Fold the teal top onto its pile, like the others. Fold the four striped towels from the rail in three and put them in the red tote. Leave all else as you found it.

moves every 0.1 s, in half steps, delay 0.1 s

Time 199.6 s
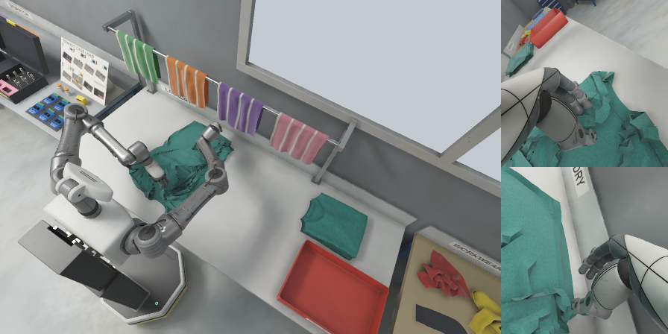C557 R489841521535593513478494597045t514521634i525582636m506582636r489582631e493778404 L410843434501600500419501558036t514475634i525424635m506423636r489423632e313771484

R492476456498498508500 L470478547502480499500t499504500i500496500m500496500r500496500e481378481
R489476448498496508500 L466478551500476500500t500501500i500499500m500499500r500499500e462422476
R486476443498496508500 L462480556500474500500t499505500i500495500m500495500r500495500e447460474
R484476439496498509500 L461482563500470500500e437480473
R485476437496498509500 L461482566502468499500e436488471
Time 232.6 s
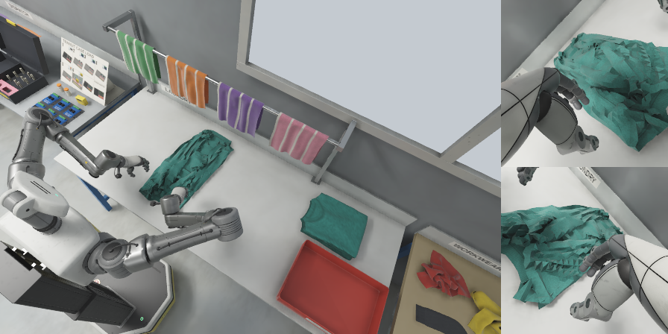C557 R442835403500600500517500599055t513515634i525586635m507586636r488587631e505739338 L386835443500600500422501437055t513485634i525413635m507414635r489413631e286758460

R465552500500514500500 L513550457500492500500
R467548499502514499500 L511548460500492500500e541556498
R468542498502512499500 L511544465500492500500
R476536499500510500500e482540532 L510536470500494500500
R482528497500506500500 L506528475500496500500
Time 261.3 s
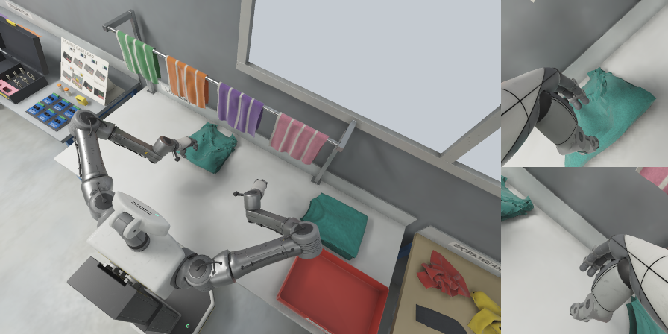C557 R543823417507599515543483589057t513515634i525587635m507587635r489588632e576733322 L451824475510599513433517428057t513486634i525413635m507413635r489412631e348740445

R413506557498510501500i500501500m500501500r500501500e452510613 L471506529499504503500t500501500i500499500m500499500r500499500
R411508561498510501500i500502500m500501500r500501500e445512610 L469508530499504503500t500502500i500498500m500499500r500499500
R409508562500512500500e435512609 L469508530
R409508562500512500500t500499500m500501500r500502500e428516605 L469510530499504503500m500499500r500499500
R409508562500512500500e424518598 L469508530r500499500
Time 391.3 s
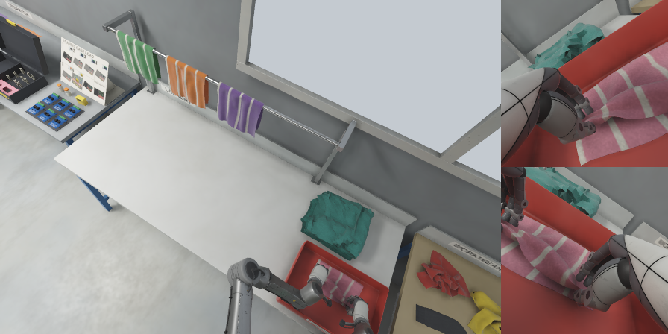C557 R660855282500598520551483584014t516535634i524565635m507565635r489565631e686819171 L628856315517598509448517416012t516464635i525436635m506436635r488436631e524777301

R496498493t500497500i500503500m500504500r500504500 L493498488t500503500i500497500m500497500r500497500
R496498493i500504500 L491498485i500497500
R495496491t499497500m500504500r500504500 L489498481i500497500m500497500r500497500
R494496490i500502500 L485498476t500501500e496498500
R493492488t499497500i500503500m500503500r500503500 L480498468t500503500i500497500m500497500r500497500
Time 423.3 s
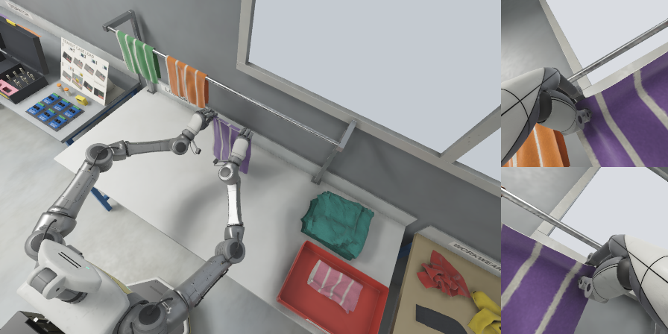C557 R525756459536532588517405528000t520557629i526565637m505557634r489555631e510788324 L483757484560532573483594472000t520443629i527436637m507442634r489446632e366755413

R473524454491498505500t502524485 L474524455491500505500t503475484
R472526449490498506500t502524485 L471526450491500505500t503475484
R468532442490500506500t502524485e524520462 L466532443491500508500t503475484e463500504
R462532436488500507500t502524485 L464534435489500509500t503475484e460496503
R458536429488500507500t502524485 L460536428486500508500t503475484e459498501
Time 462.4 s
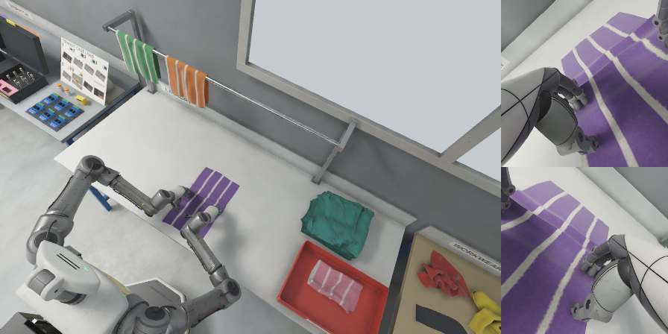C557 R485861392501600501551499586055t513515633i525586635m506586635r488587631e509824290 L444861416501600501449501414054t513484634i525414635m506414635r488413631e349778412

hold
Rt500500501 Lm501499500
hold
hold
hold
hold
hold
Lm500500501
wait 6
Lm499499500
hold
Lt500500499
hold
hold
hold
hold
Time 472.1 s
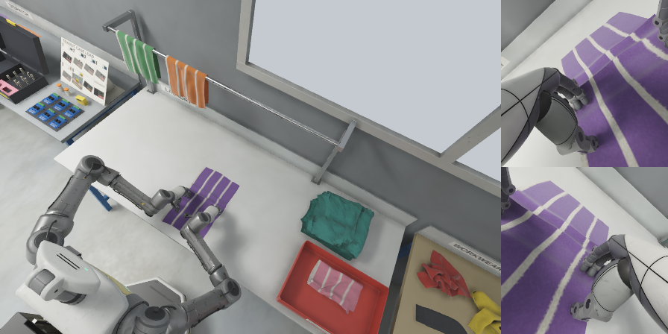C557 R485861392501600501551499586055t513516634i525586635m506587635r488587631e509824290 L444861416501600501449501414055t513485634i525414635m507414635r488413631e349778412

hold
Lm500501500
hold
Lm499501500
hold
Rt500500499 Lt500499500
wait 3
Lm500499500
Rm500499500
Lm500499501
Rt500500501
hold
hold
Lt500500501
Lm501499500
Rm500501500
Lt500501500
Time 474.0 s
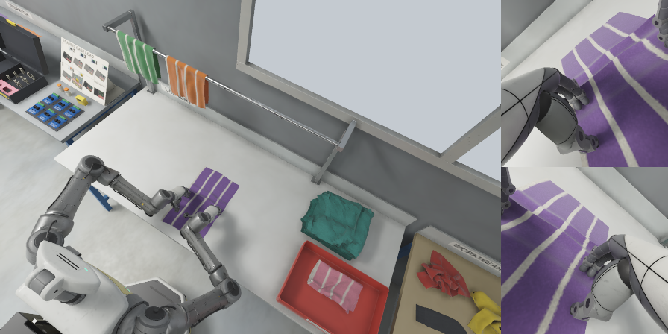C557 R485861392500600501551499586054t513516634i525586635m506586635r488587631e509824290 L444861416501600501449501414054t513484635i525414635m506414636r488413631e349778412

hold
Lt500501499
hold
hold
Lm499500501
hold
Rt500500499
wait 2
Lm500499500
hold
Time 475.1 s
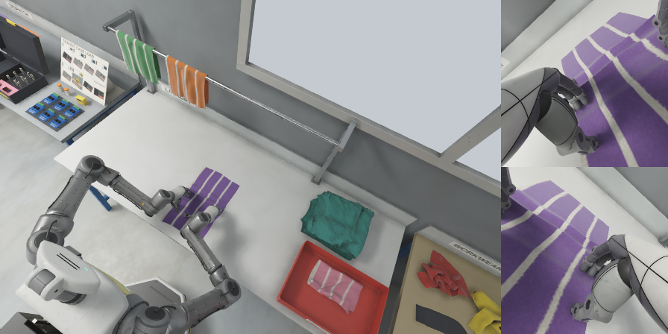C557 R485861392501600501551499586055t513515633i525586635m506586635r488587631e509824290 L444861416501600501449501414055t513485634i525414635m506414635r488413631e349778412

Rt500500501
hold
Rm500500501 Lt500500501
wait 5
Rm500500499
hold
hold
hold
hold
Rm500500501 Lt500501499
Lm500500501
hold
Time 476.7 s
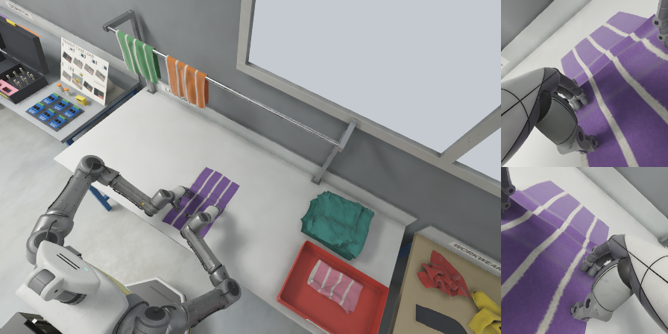C557 R485861392500600501551499586054t513516634i525586635m506586635r488587631e509824290 L444861416500600501449501414054t513484634i525414635m506414635r488413631e349778412

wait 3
Rt500500499
hold
Lt500499501m500499500
Rm500501500
hold
Rt500500501
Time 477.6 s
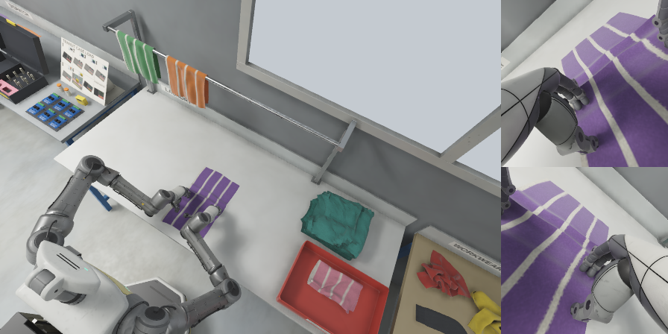C557 R485861392501600501551498586055t513515633i525586635m506586635r488587631e509824290 L444861416501600501449501414054t513484634i525414635m507414635r488413631e349778412

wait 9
Rt500499500 Lt500501500
hold
hold
hold
hold
hold
hold
hold
hold
Lt500501499
hold
hold
hold
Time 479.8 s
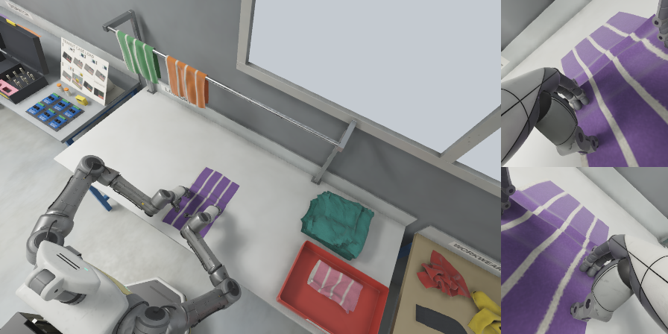C557 R485861392501600501551499586055t513516634i525586635m506586635r488587631e509824290 L444861416501600501449501414055t513485633i525414635m507414635r488413631e349778412

hold
Lt500500501
Li500501500
Lm500499501
hold
Rm501500500
hold
hold
hold
Rm499500500
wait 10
Lm499499500
hold
hold
hold
hold
Lm501500501
hold
hold
hold
hold
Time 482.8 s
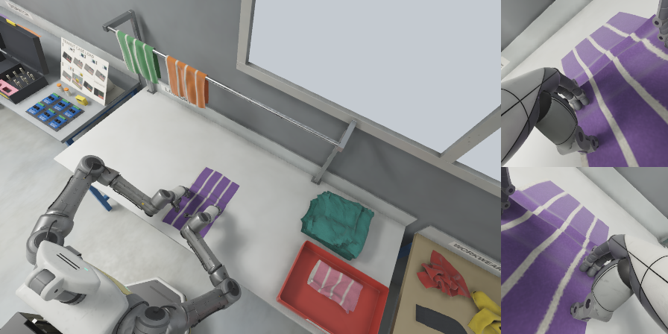C557 R485861392501600501551499586055t513516634i525586635m506586635r488587631e509824290 L444861416501600501449501414054t513485634i525414635m506414636r488413631e349778412

Lm500499500
Rt500499500
Lt500499500
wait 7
Rm501499500
hold
hold
hold
hold
Rm499501500
hold
hold
hold
hold
hold
Lt500501500m501500500
hold
hold
hold
Lm499500500
hold
hold
Lm500500501
Rm500500501 Li500499500
hold
hold
Rt500499500
Rm500501500 Lt500499500
hold
hold
Lm500499500
hold
hold
hold
hold
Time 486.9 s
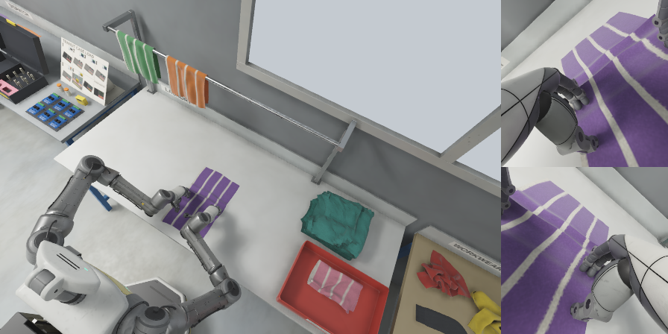C557 R485861392501600501551499586055t513515634i525586635m507586635r488587631e509824290 L444861416501600501449501414054t513484634i525414635m507414635r488413631e349778412

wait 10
Rm501501499
hold
hold
Rm499500500
Rm499499501
hold
hold
hold
hold
hold
hold
Rt500500501 Lt500500501
hold
hold
Lt500501500m499500501
hold
Rt500499499
hold
Lm500499500
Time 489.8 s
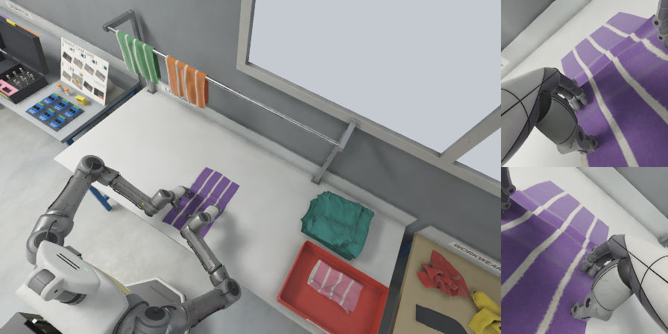C557 R485861392500600501551499586055t513516634i525586635m506586635r488587631e509824290 L444861416501600501449501414054t513485634i525414635m506414636r488413631e349778412

Lt500500499
hold
hold
Lm501499500
hold
hold
hold
Rt500500501m500501500 Lt500500501m500499501
hold
Li500501500
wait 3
Rt500500499
Rm500499500
hold
hold
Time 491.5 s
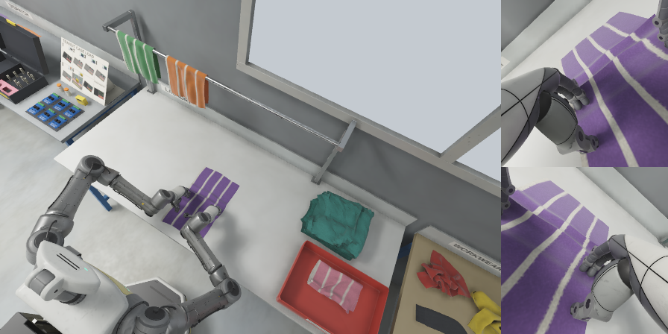C557 R485861392501600501551499586055t513516634i525586635m506586635r488587631e509824290 L444861416500600501449501414054t513484634i525414635m507414635r488413631e349778412

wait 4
Rt500500501
hold
Lt500501499
hold
Lm499499500
hold
hold
Li500499500
hold
Rm500501500 Lt500500501
Rt500500499
hold
Lt500500501m501499501
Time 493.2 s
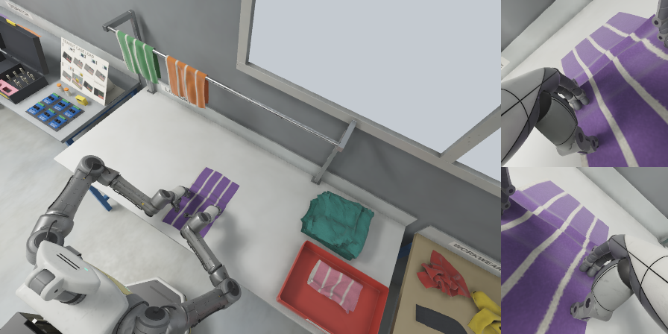C557 R485861392500600501551499586054t513516634i525586635m506586635r488587631e509824290 L444861416501600501449501414055t513485634i525414635m506414635r488413631e349778412

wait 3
Rt500500501
hold
Rm500500501 Lt500500499
hold
hold
Lm500500499
hold
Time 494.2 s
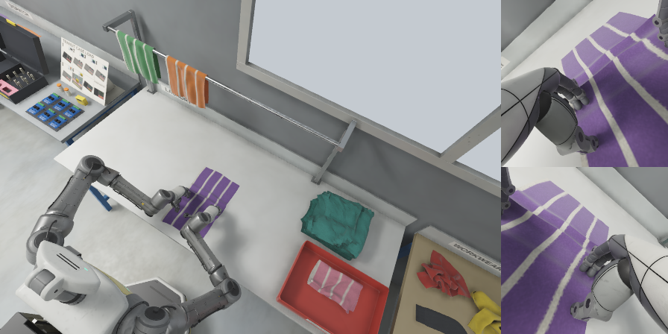C557 R485861392501600501551499586054t513516634i525586635m506586636r488587631e509824290 L444861416501600501449501414055t513485634i525414635m507414635r488413631e349778412

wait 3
Rm500500499 Lm500500501
hold
Lt500500501
Rt500500499 Li500501500
hold
hold
Rm500500501
hold
hold
Rt500500501
Rm500501500
hold
Lt500501499
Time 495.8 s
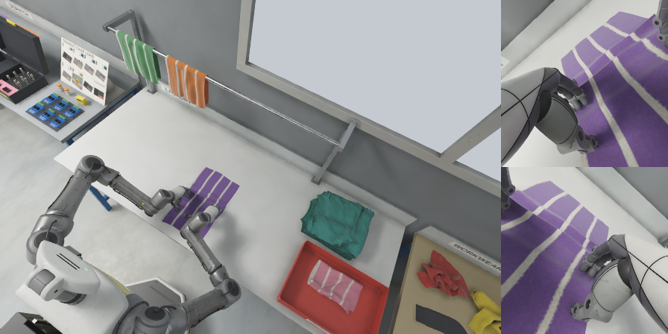C557 R485861392501600501551499586054t513516634i525586635m506586635r488587631e509824290 L444861416500600501449501414054t513484634i525414635m507414635r488413631e349778412

hold
Lm499500500
hold
hold
Li500499500
hold
Lt500500501
Lm500500501
hold
Rt500499500 Lm501500500
Rm501500501 Lm501500500
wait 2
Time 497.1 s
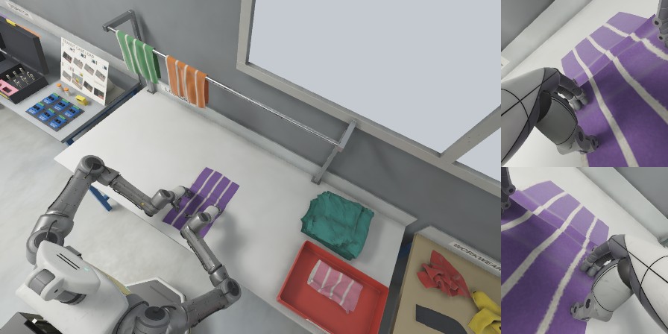C557 R485861392501600501552499586055t513515634i525586635m507586636r488587631e509824290 L444861416500600501449501414054t513484634i525414635m507414635r488413631e349778412

hold
Rm500501500
hold
Lm500499500
Rm499501500
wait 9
Rm501500500 Lt500501499m499500501
hold
hold
hold
hold
Lt500499501m500499501
Rt500500499
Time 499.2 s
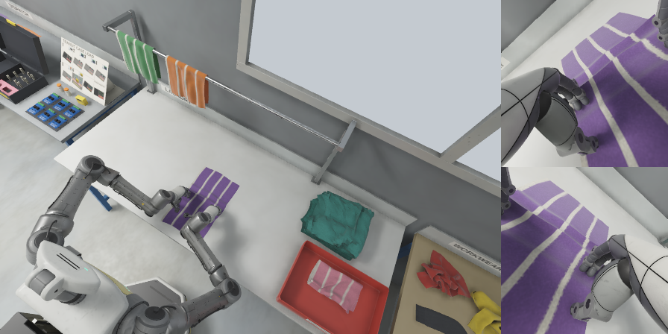C557 R485861392501600501552499586055t513515634i525586635m507586635r488587631e509824290 L444861416501600501449502414055t513485634i525414635m506414636r488413631e349778412

Rm499500500
Lm500498500
hold
hold
Rt500500501
hold
hold
Lm501499500
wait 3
Lm500500501
Rm501500500
hold
hold
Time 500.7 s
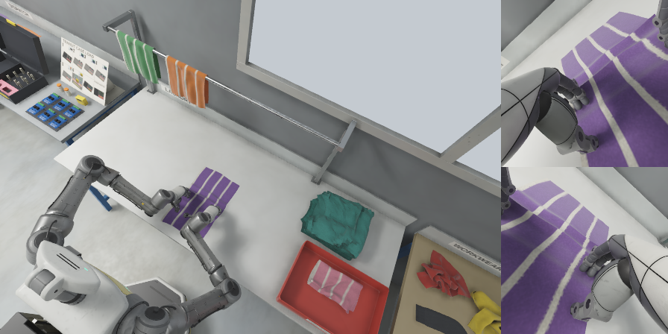C557 R485861392501600501551499586055t513516634i525586635m507586635r488587631e509824290 L444861416501600501449501414055t513484634i525414635m507414636r488413631e349778412

Rm500500501 Lm499500500
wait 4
Lt500500499
hold
hold
Rm500501500
hold
hold
hold
Rm499500500 Lt500500501m501500500
hold
hold
Lm500500501
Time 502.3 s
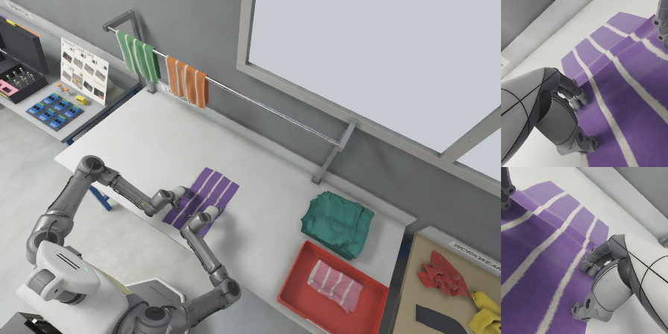C557 R485861392501600501551499586055t513516634i525586635m506586635r488587631e509824290 L444861416501600501449501414054t513484634i525414635m507414635r488413631e349778412

hold
hold
hold
hold
Rm501501500
hold
Lm499499500
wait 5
R499504498 L499506498m500499500
hold
Rt500502500i500497500m500498500r500497500 Lt500498500i500502500m500502500r500502500
Rt501505500i500495500m500495500r500495500 L499508498t501495500i500505500m500505500r500505500
Ri500495500r500495500
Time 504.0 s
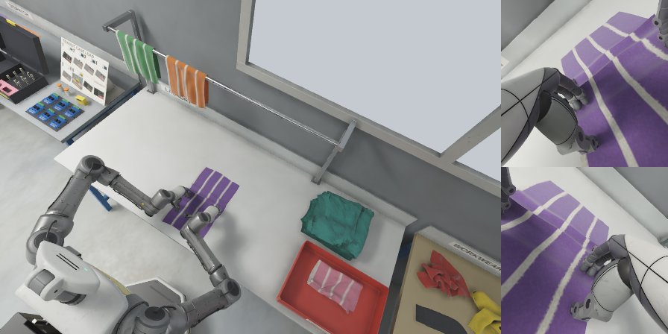C557 R485861392501600501551499586054t513516634i525586635m507586635r488586631e509824290 L444861416500600501449501414054t513484634i525414635m506414635r488414631e349778412

Ri500495500m500495500r500495500 Li500505500m500505500r500505500
R502506499t501504500i500495500m500495500r500495500 L497506499i500505500m500505500r500505500
Rt501504500i500495500m500495500r500495500 Lt501495500r500505500
Ri500495500m500495500r500495500 Li500504500m500504500r500505500
R499504498t501505500i500495500m500495500r500495500 L499506498t501495500i500504500m500504500r500505500
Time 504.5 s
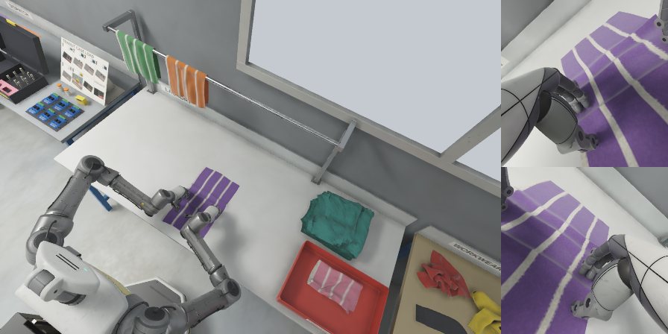C557 R485861392500600501551499586043t513519634i525577635m507578635r488578631e509824290 L444861416500600500449501414044t513482634i525421635m506422635r488422631e349778412

Ri500495500m500495500r500495500 Lt501495500i500504500m500504500r500505500
Rt501505500i500495500m500495500r500495500 Lt501494500i500504500m500504500r500505500
Rt501505500i500495500m500495500r500495500 Li500504500m500504500r500505500
Rt501505500i500495500m500495500r500494500 L499504498t501494500i500504500m500504500r500505500
R502506499t501506500i500495500m500495500r500494500 Lt501494500i500504500m500504500r500505500
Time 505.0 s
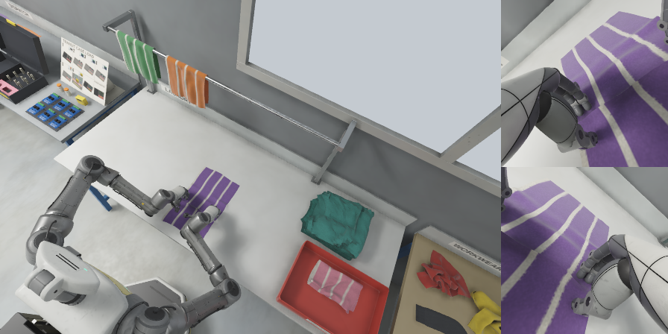C557 R485861392500600501551499586031t514523634i525570636m507571635r488570632e509824290 L444861416500600500449500414035t514478634i525427635m506428635r489430631e349778412

Rt501506500i500494500m500495500r500494500 Lt501494500i500505500m500504500r500505500
Rt501506500i500494500m500495500r500494500 Lt501494500i500505500m500504500r500505500
R499504498t501506500i500494500m500495500r500494500 L500506500t501494500i500505500m500504500r500505500
Rt501506500i500494500m500495500r500494500 Lt501494500i500505500m501504500r500505500
Rt501506500i500494500m500495500r500494500 Lt501493500i500505500m501504500r500505500
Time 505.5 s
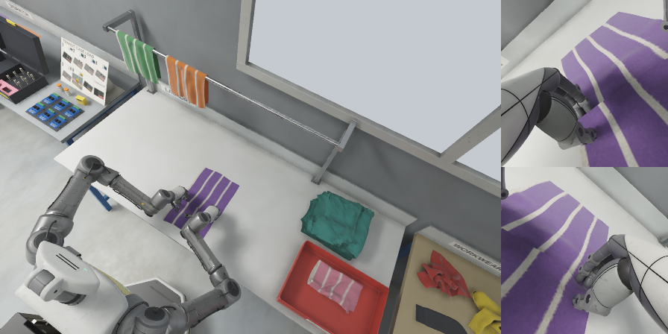C557 R485861392500600501551499586017t515529634i525561636m507563635r488561632e509824290 L444861416500600500449501414022t515473635i525434635m506434635r489438631e349778412

R502504499t501506500i500494500m500495500r500494500 Lt501493500i500505500m500504500r500505500
Rt501507500i500493499m500495500r500494500 L497504499t501493500i500505500m500505500r500505500
Rt501507500m500495500 Lt501493500i500506500r500506500
Rt501507500i499496499m500495500 Lt501493500i500506500m500505501r500505500
Rt501506499i499497499m500499500 Lt501493499i500506499m500505500
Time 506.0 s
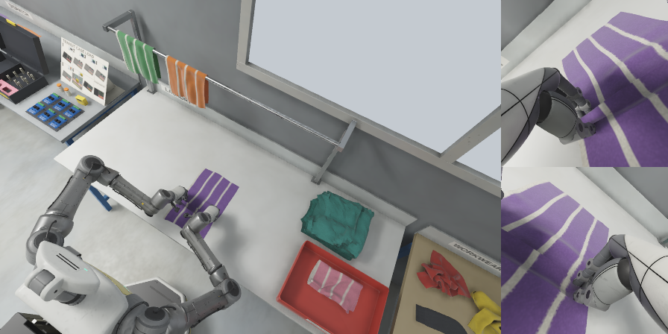C557 R485861392500600501551499586002t516535635i526552635m507555635r488552632e509824290 L444861416500600500449501414007t516465635i525442636m507441635r489445632e349778412

Rt503523492i496489495m499494497 L500506500t501492499i500506498m500505500
R499504498t505538483i494481491m499490494 Lt501496499m500506499
Rt506545476i493477487m499487493 Lt502484495i498507498m499504498
Rt506544476 Lt504468487i495515494m499508495
Rt506544476 L496504498t506455477i493522489m499512493
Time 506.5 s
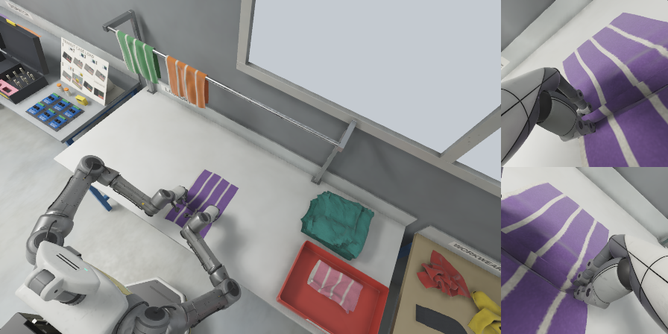C557 R485861392500600501551499586000t516538635i525551635m506553635r488551632e509824290 L444861416501600501449501414000t516463635i526447635m507445636r489449632e349778412

R501504497t506543477 L496504498t506455475i493522488m499513493
Rt506543477r500501500 L496506498t506455475
Rt506543477 Lt506455476i492523488
R502506499t506543477 Lt506456476
Rt506543477 L497506499t506455475i492524487m496513493
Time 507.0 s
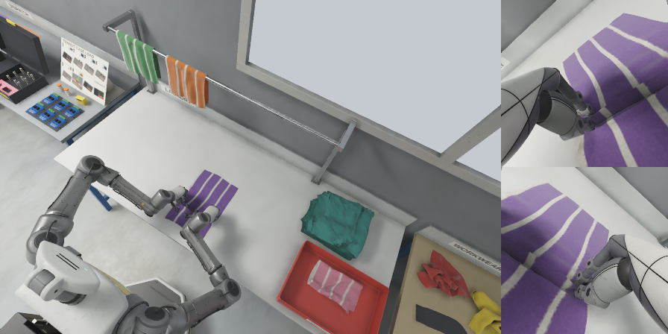C557 R485861392500600501551499586000t517539634i525551635m503551634r488550631e509824290 L444861416501600501449501414000t517459635i525448635m509446635r489449632e349778412

Rt506543477 Lt506455475
Rt506543477 Lt506455475
R501504497t506543477 L497504499t506455475
Rt506543477 Lt506455475
Rt506543477 Lt506455475
Rt506543477 Lt506455475
R502506499t506543477 Lt506455475
Rt506543477 Lt506455475
Rt506543477 Lt506455475
R501504497t506543477 L497506499t506455475
Rt506543477 Lt506455475
Rt506543477 Lt506455475
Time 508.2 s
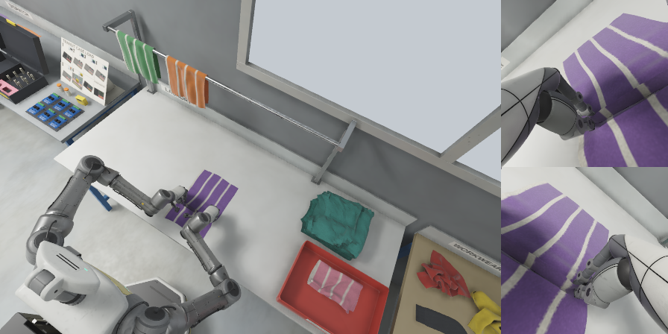C557 R485861392500600501551499586000t517539634i525551635m503551634r488550631e509824290 L444860416501600501449501414000t517460635i526448635m509446635r489449632e349778412

Rt506543477 Lt506455475
Rt506543477 Lt506455475
R502502499t506543477 L497502499t506455475
R502494499502500499500t506543477 L497496499500500500500t506455475
R503484501t506543477 L498486501502500499500t506455475
R503476501t506542477 L499478503t506455475
R500470500502500499500t506542477 L501470502501500497500t506455475
R500466500t506542477 L500466500501500497500t506455475
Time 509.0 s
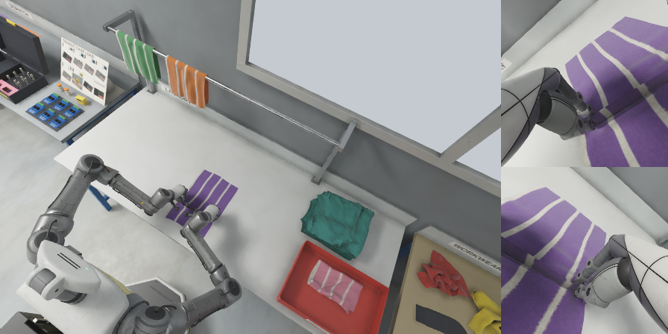C557 R485857393501600502551498586000t517540634i525552635m503551634r488550631e509824290 L444858417502600501449502414000t517460635i526448635m509446635r489449632e348777412

R501462502504500500500t506542477 L499462503502500496500t506455475
R504456502506500499500t506542477 L500458504504500495500t506455475e498478504
R504450502508498498500t506542477 L502452503506500494500t506455475e496472505
R504442502511498498500t506542477 L503444505508500493500t506455475
R505436504512500497500t506542477e515480505 L503436505509502492500t506455475
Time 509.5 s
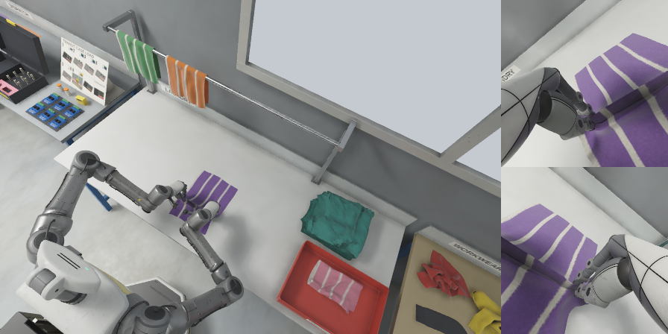C557 R486846394502600508551493586000t517540634i525552635m503551634r488550631e511821292 L445847418506600505449507414000t517459635i526448635m509446635r489449632e346771413

R505432504516500495500t506542477e515480505 L501430506512502488500t506455475
R504428502518500494500t506542477e513482506 L500428504513500487500t506455475
R502428503518500494500t506542477e511484507 L501428502513500487500t506455475m496514493
R504426502518500494500t506542477 L502426503513500487500t506455475
R503424501518498494500t506541477 L501424502513502487500t506455475
